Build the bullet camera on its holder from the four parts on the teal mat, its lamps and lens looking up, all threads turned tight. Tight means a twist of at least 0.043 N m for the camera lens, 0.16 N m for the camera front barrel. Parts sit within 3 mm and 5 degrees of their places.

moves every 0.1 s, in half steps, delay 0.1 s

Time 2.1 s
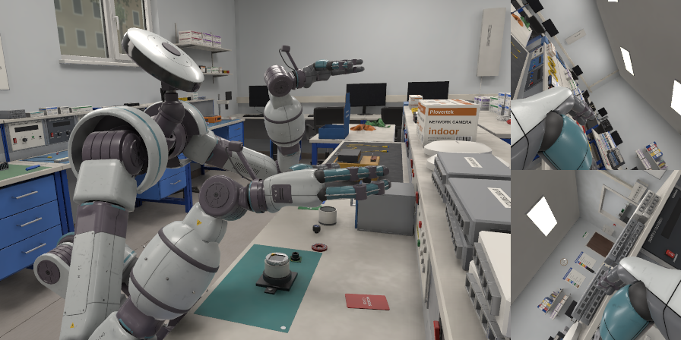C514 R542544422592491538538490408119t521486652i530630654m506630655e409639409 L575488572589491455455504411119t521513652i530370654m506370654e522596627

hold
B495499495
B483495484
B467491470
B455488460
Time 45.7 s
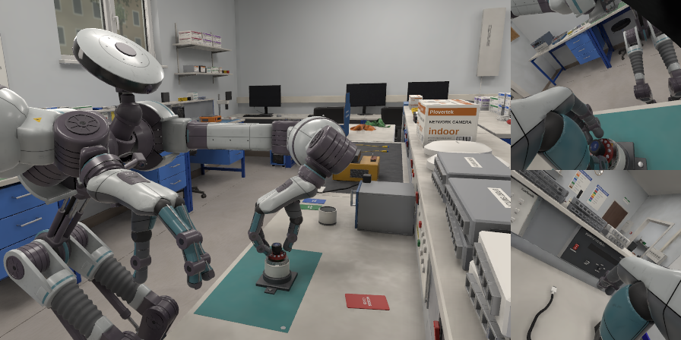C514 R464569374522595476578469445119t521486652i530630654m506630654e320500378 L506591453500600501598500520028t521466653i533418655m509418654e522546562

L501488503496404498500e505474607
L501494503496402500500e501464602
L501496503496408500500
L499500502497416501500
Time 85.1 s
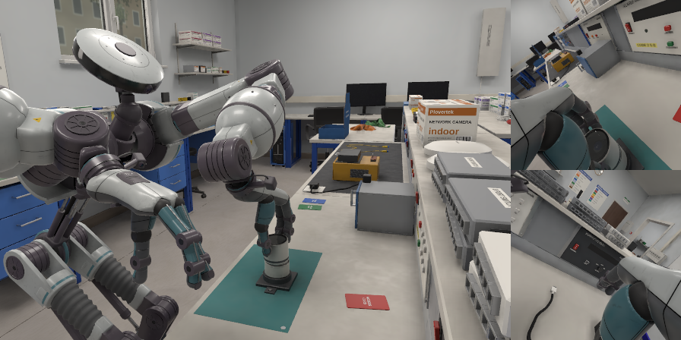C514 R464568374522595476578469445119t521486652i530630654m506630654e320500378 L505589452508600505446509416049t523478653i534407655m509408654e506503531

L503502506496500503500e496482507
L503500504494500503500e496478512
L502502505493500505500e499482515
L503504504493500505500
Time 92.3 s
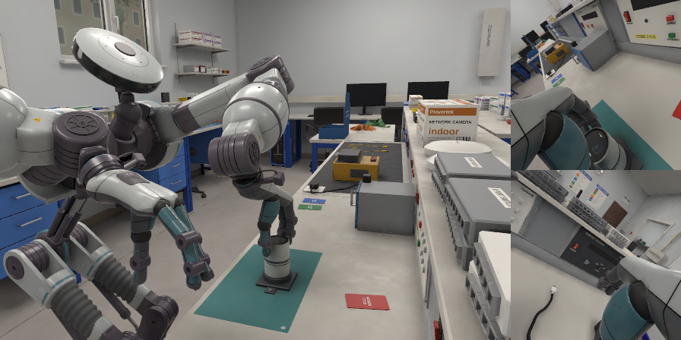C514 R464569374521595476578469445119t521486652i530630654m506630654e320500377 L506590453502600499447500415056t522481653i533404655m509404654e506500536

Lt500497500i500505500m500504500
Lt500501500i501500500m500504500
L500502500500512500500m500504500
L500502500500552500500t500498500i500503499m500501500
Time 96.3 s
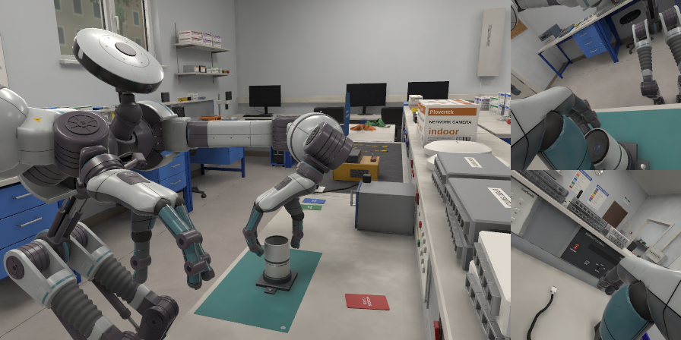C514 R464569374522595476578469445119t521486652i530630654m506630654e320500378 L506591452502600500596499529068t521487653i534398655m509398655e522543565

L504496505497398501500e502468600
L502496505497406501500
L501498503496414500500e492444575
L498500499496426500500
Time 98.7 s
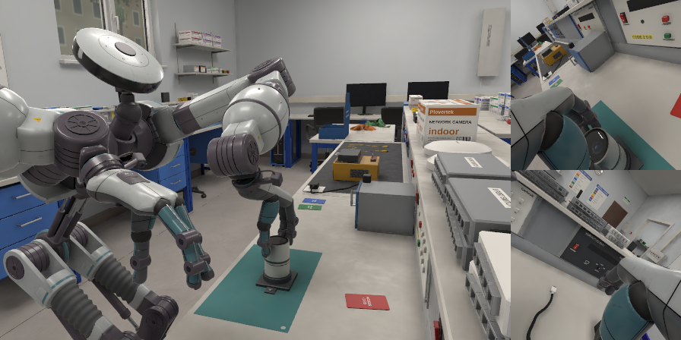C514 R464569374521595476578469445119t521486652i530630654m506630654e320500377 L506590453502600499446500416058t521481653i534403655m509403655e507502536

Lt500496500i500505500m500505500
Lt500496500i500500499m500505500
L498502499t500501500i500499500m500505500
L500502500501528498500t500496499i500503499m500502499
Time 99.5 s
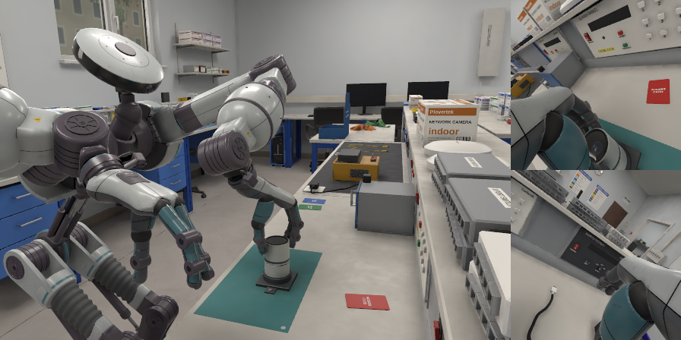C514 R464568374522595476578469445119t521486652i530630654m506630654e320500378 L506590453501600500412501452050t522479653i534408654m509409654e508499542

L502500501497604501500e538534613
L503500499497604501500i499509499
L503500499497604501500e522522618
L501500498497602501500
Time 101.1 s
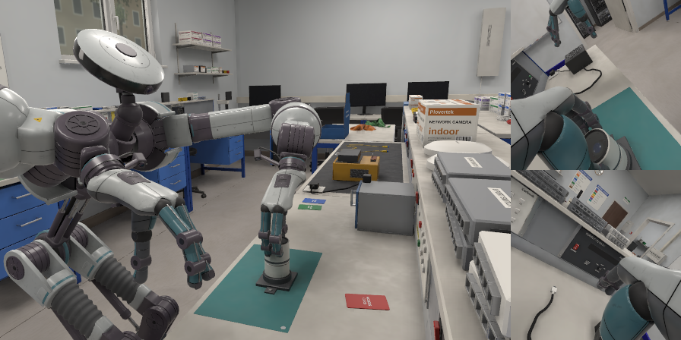C514 R464568374522595476578469445119t521486652i530630654m506630654e320500378 L507591453502600499535500594050t522479653i534409655m509409654e522530590

L499502497502584501500e507552431
L499502497502592501500
L497502496504598500500e500526394
L497502496504586500500t500490499i499505499m500504499
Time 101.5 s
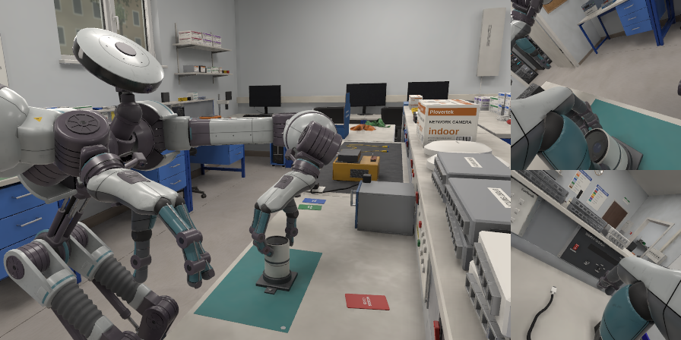C514 R464568374521595476578469445119t521486652i530630654m506630654e320500377 L506591453502600498584500554050t522479653i534408655m509409654e523542578

L499500497504552500500t500499500i500501500m500501500
L498500499503520499500t499500500i500499500m500499500
Lt499500500m500499500
L500500500503500499500t499500500i500499500m500498500
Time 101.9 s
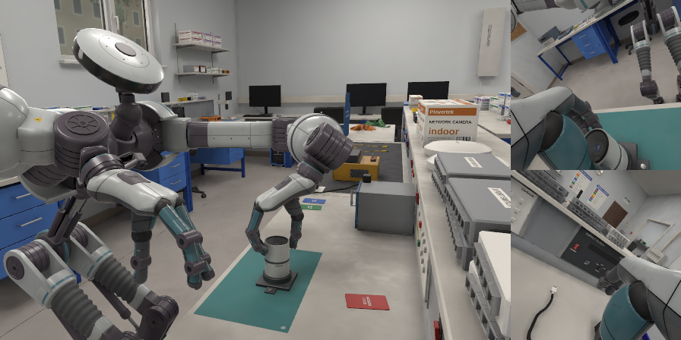C514 R464568374522595476578469445119t521486652i530630654m506630654e320500378 L506591452501600498597499523053t523481653i534407655m509409655e522544565

Lt499500500i500499500
Lt499504500i500495500m500495500
Lt499508500i500491500m500491500
L500500500
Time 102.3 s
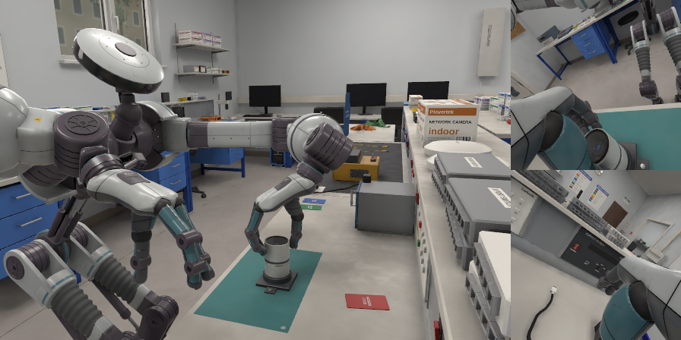C514 R464569374522595476578469445119t521486652i530630654m506630654e320500378 L506591452501600500597499523058t522483653i534404655m509405655e522544565

Lt499503500
Lt500498500
L500500500500478500500i499500500e502492522
L502500501500434500500t500498500
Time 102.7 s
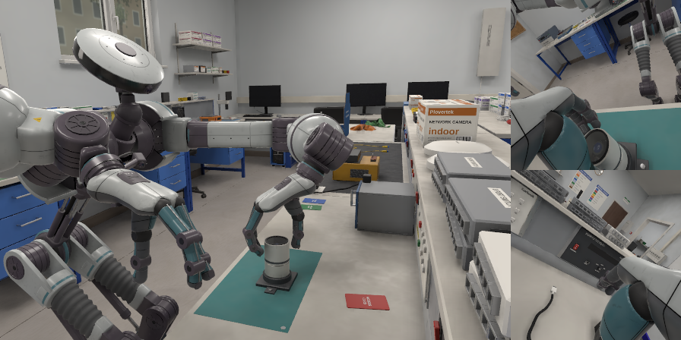C514 R464569374522595476578469445119t521486652i530630654m506630654e320500378 L506591452501600500596499529068t522487653i534398655m509398655e522544566

L504498502500404500500e503474601
L503496504497400501500
L501496503496408500500e495450588
L499498502496420500500
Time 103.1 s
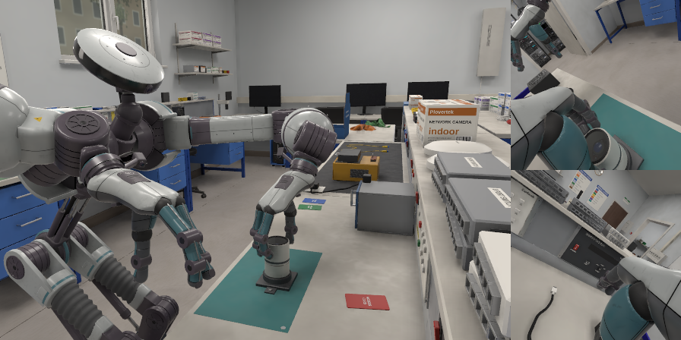C514 R464568375522595476578469446119t521486652i530630654m506630654e320500378 L507590452502600501561498579067t522486653i533398655m509398655e523539580

L500498500496430500500
L501500503497434501500e489440537
L501498503497436501500
L499498502497438501500
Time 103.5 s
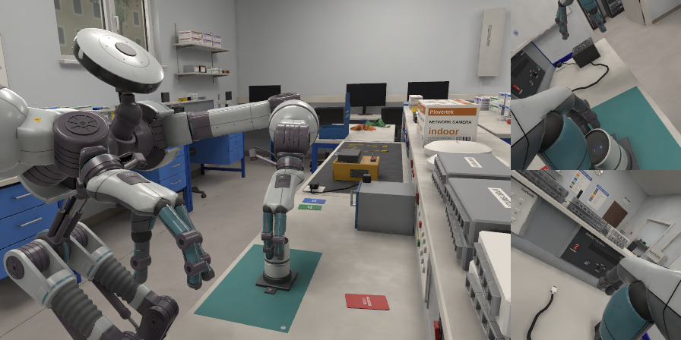C514 R464569374522595476578469445119t521486652i530630654m506630654e320500378 L507591453501600501513499599067t522486653i533398655m509398655e521526590

L499500502498438499500e493462505
L499500502498438499500
L499500502498436499500
L499500502499430497500
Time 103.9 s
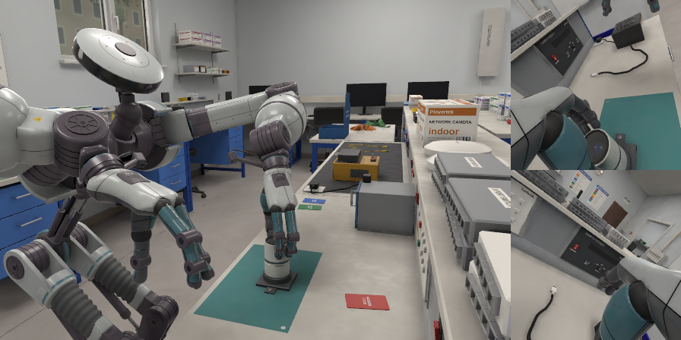C514 R464568374522595476578469445119t521486652i530630654m506630654e320500378 L507590453500600500462500592067t522486653i533398655m509398655e519517590

L499500502501424498500e499478454
L498500499501418498500
L498500499501408498500e496476412
L498500499501398498500e491474392
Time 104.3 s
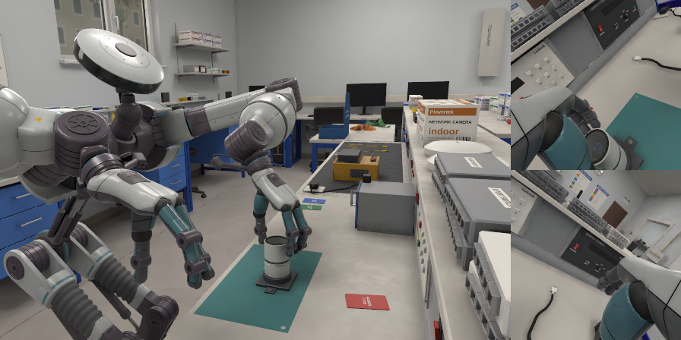C514 R464568374521595476578469445119t521486652i530630654m506630654e320500378 L507590453500600499416501554067t522486653i533398655m509398655e519513577

L500500500503388499500e488480381
L497502501503384499500
L498502499504382497500e478500373
L496502498505382498500t500498500i500502500m500502500e461464376
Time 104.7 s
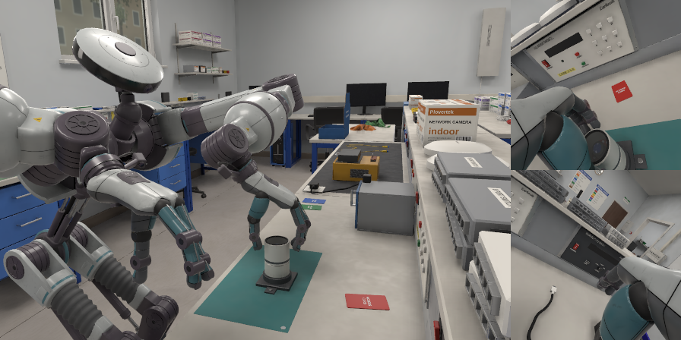C514 R464569374521595476578469445119t521486652i530630654m506630654e321500377 L507591453500600497404500473067t522486653i533398655m509398655e516512554

L496498498505382498500t500495500i500505500m500505500e449436387
L496496498504390500500m500505500e457458410
L498496499504430500500t500496500i500505500m500505500e473478448
Lt500496500i500505500m500505500e484482476
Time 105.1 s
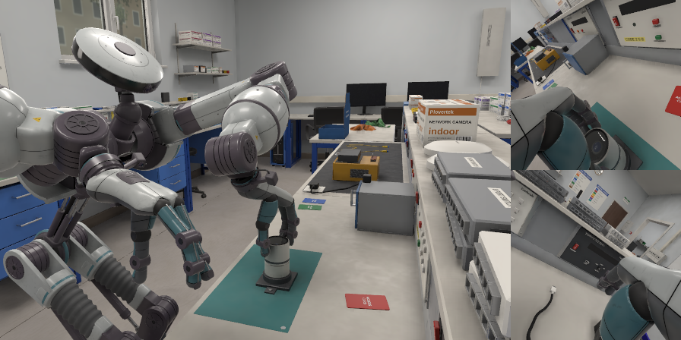C514 R464568374521595476578469445119t521486652i530630654m506630654e321500377 L506590453501600498444499417059t522482653i533403655m509403655e509504538

Lt500496500i500505500m500505500e488480489
L499500502t500496500i500505500m500505500e489480492
Lt500501500i500505500m500505500e491484495
L498502499500506500500t500496499i500502499m500501499
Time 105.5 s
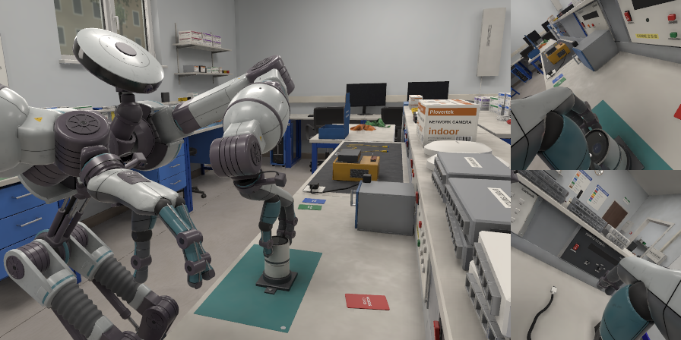C514 R464568374522595476578469445119t521486652i530630654m506630654e320500378 L506590453502600500447501415053t522481654i533407655m509408655e506500535

L500502500500542500500t500489499i500505499m500504499
L500500500500582500500t500482497i499508498m500507497e515492549
L502500501500602500500t501482497m500508498
L502500501498606499500t501482497i499510499m500509498
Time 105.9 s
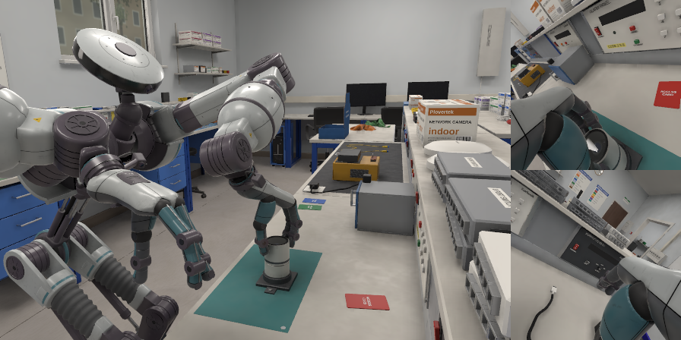C514 R464568374522595476578469445119t521486652i530630654m506630654e320500378 L506591453501600500413501451050t522479653i533408654m509408654e508498543

L502500501498604499500m500509498e536524603
L502500501497604501500
L503500499497604501500e528526619
L500500500497604501500e518520616
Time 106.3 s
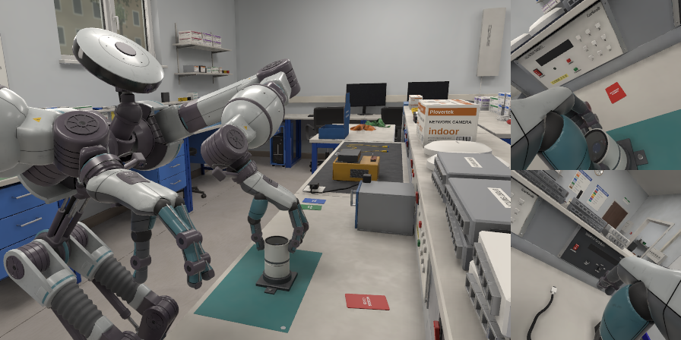C514 R464568374522595476578469446119t521486652i530630654m506630654e320500378 L507591453502600501403502525050t521479653i534408655m509409654e515502565

L500500500497602501500
L503500499499598502500e510526598
L503500499499586502500
L501500498496572503500e503520558
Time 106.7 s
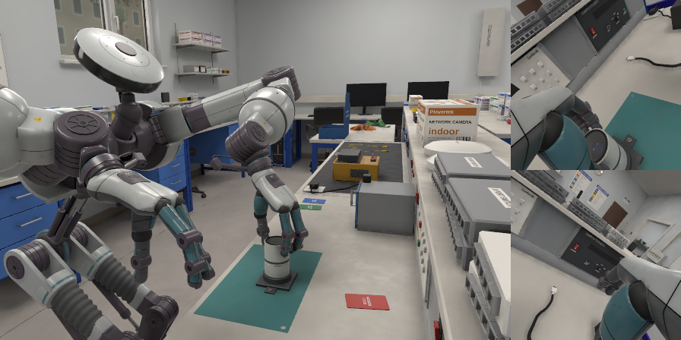C514 R464568374522595476578469445119t521486652i530630654m506630654e320500378 L507591453503600501443501582050t522479653i534408655m509409654e517506583

L501500498496566503500
L501500498498564504500
L501500498499560502500
L501500498499558502500
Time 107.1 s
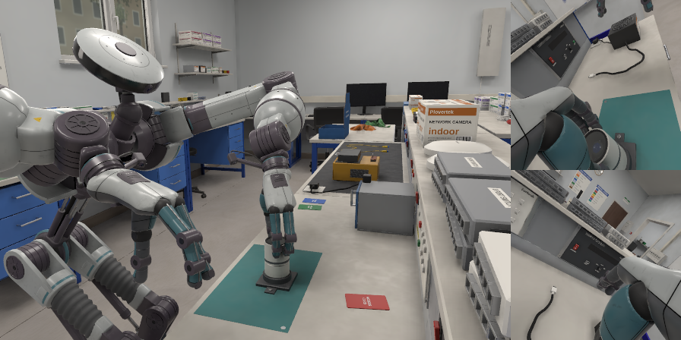C514 R464568374522595476578469445119t521486652i530630654m506630654e320500378 L507591453502600500482500598050t521479653i534409655m509409654e517509589

L501500498501558503500e521586507
L501500498501560503500e522614500
L501500498501564503500
L501502498502568501500
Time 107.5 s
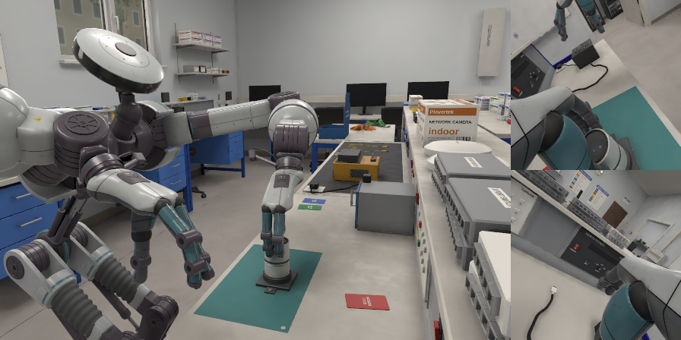C514 R464568374522595476578469445119t521486652i530630654m506630654e320500378 L507591453502600500526500597050t522479653i534409655m509409654e521525591

L499502497502576501500e509560448
L499502497502586501500
L499502497502594501500e504540412
L499502497504600502500t501482497
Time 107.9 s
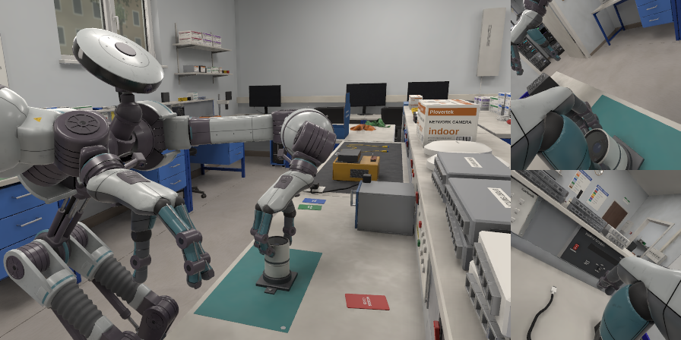C514 R464568374522595476578469445119t521486652i530630654m506630654e320500378 L506591453502600499576499565050t522479653i534409655m509409654e523539581

L499502497504578500500t501491499i499504499m500504499e496512414
L499500497504542500500t500501500i500501500m500501500
L498500499503516499500i500499500m500499500
Lt498500500m500499500
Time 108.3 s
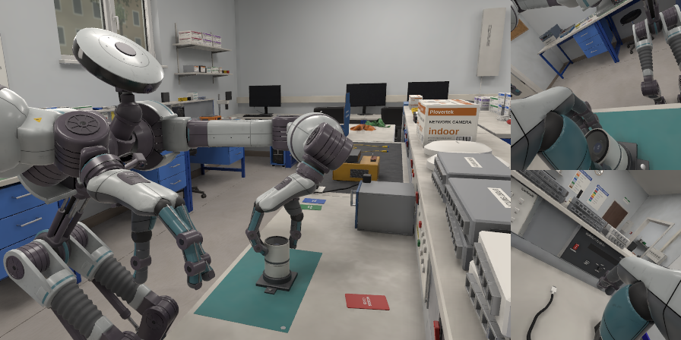C514 R464569374521595476578469445119t521486652i530630654m506630654e321500377 L506591452501600499597499524052t524481653i534408655m509409655e522543566

Lt499500500i500499500m500498500
Lt499501500i500498500m500498500
Lt499504500i500494500m500493500
Lt498507500i500491500m500491500
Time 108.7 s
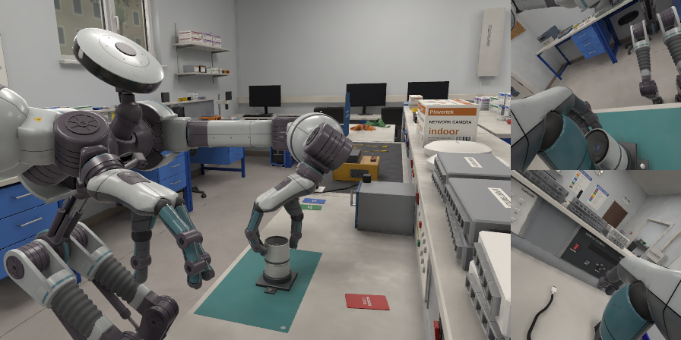C514 R464569374522595476578469445119t521486652i530630654m506630654e320500378 L506591452501600499597499523057t523483653i534405655m509406655e522543565

hold
Lt499502500i500496500
Lt500498500
L502500501500470500500
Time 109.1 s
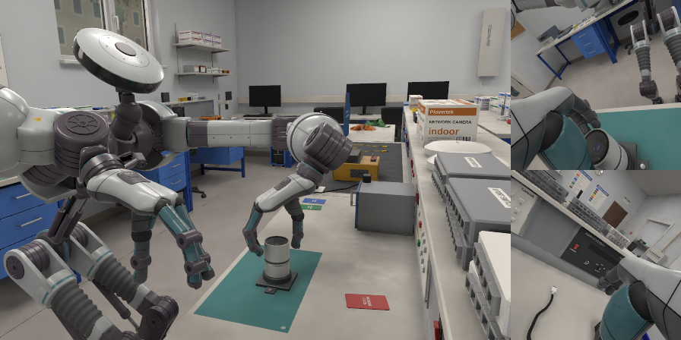C514 R464568374522595476578469445119t521486652i530630654m506630654e320500378 L506591452501600499597499523069t521488653i534398655m509398655e522543565

L503500499500424500500e505484577
L504498502500400500500
L503494504497402501500e498460598
L501496503496412500500
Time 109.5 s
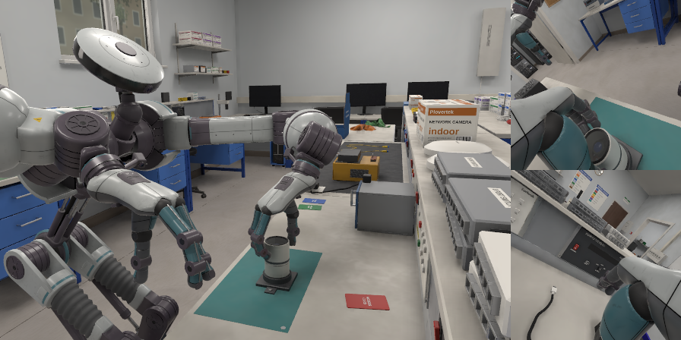C514 R464568374522595476578469446119t521486652i530630654m506630654e320500378 L507591452502600502571497570067t522486653i534398655m509398655e523540576

L499498502496422500500e492444563
L499500502496430500500
L501498503496436500500e488434532
L499498502497438501500
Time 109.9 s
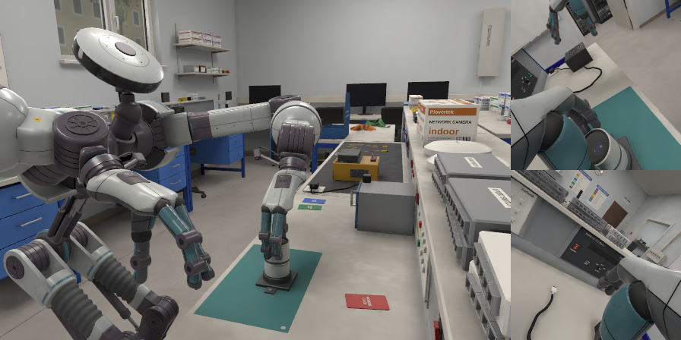C514 R464569374522595476578469445119t521486652i530630654m506630654e320500377 L507591452502600501523499597067t522486653i534398655m509398655e521528589

L499498502497438501500
L497500501498438499500e498490504
L499500502498438499500e504520500
L502500501498434499500
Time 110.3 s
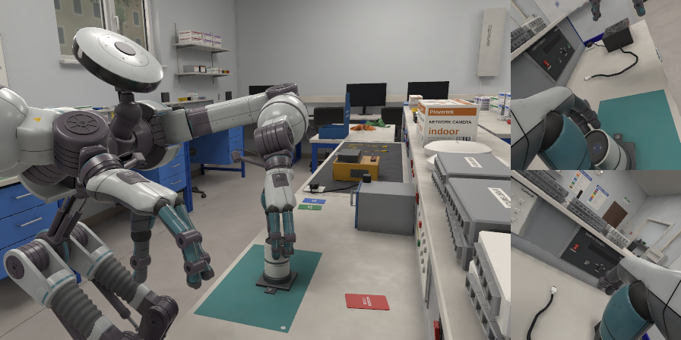C514 R464568374522595476578469445119t521486652i530630654m506630654e320499377 L507590453501600500477500597067t522486653i534398655m509398655e520519591

L502500501498426499500
L498498499499420497500
L496500500501414498500e500478428
L498500499503404499500
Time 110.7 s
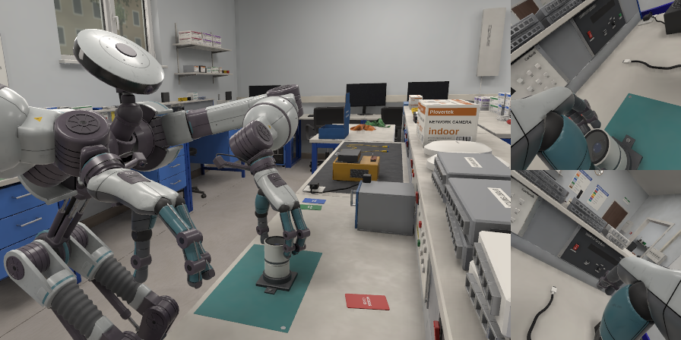C514 R464568374522595476578469445119t521486652i530630654m506630654e320500378 L507591453500600499429501570067t522486653i534398655m509398655e520520585

L500500500503394499500e491474384
L497502501503386499500
L497498501504382497500e483492374
L496500500504382497500e466458371
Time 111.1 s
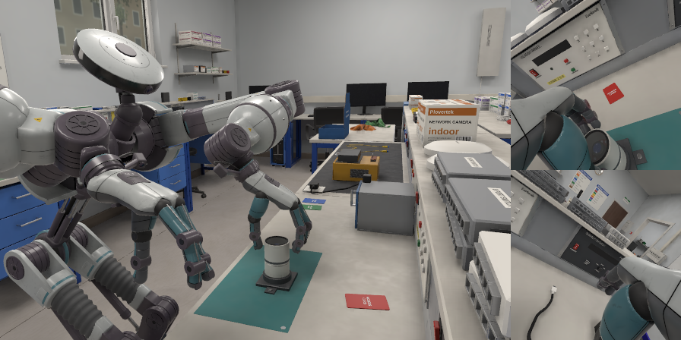C514 R464568374521595476578469445119t521486652i530630654m506630654e320500378 L507591454500600498401499488067t522486653i534398655m509398655e518516558

L496500498505384498500t500497500i500503500m500503500e450426376
L496498498505382498500t500495500i500505500m500505500e447432391
L496496498504400500500m500505500e450440415
L499498497503444499500t500496500i500505500m500505500
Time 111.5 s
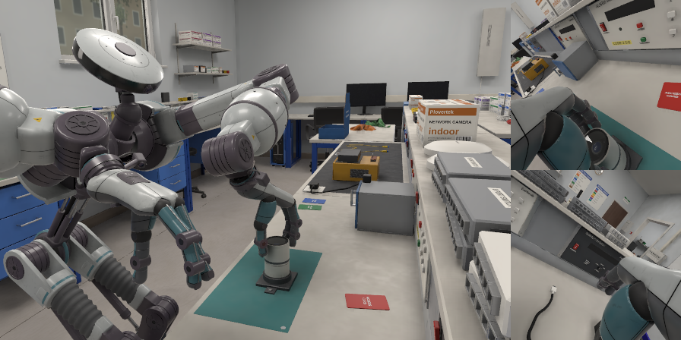C514 R464569374521595476578469445119t521486652i530630654m506630654e320500378 L506591453501600499441500419059t522482654i534402655m509402655e508503537

L502498501t500496500i500506500m500505500
Li500506500m500505500
Lt500501500i500506500m500505500
L498502499i500501500m500505500
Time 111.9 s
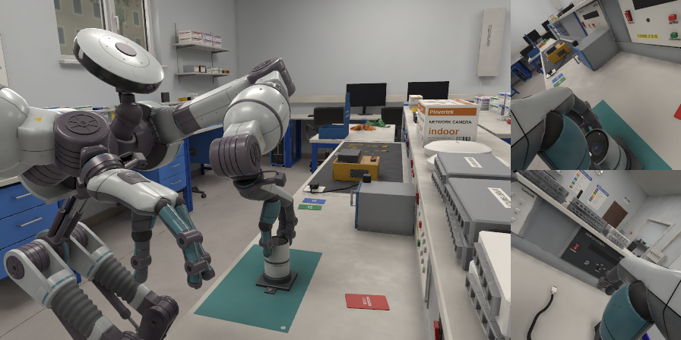C514 R464568374522595476578469445119t521486652i530630654m506630654e320500378 L506590453502600499447500415053t522481654i534407655m509407655e507502535

L498502499502516501500t500495499i499503499m500502499
L500502500500556500500t500487498i499506498m500504498e502480526
L502500501500592500500t501481497i499510498m500507498e513482557
L502500501500606500500m500508498
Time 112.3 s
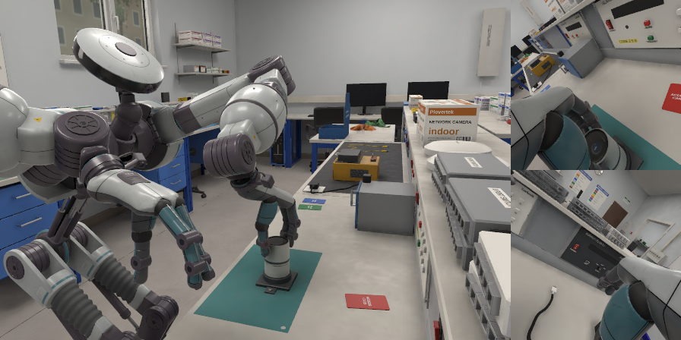C514 R464569374522595476578469445119t521486652i530630654m506630654e320499378 L506591453502600500426501432051t521479653i534408654m509408654e507500538

L503500499498608499500t501482497i499511498m500509498
L503500499497608501500e536526612
L501498498497606501500
L503500499497606501500i499510499
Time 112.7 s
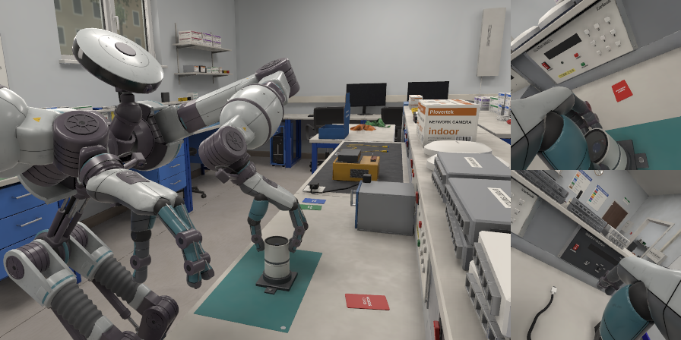C514 R464568374522595476578469446119t521486652i530630654m506630654e320500378 L507591453502600501401501515050t521479653i534408654m509409654e514503562

L501500498497604501500e517524618
L500498500497600501500
L501500498497594501500e508528592
L501500498496582503500
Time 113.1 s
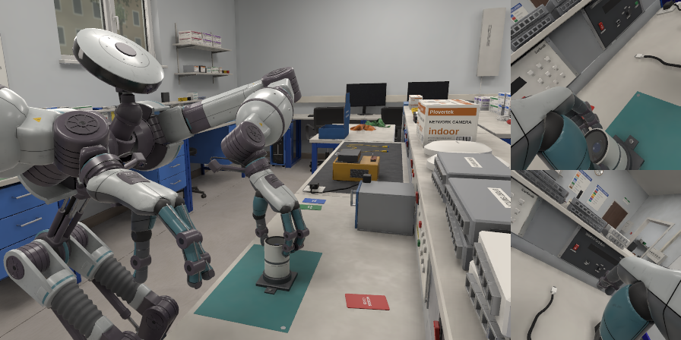C514 R464568374522595476578469446119t521486652i530630654m506630654e320500378 L507591453503600501437501578050t521479653i534409655m509409654e517507582

L501498498498572504500e502516548
L501500498498566504500
L501500498498564504500
L501498498499560502500t503482497
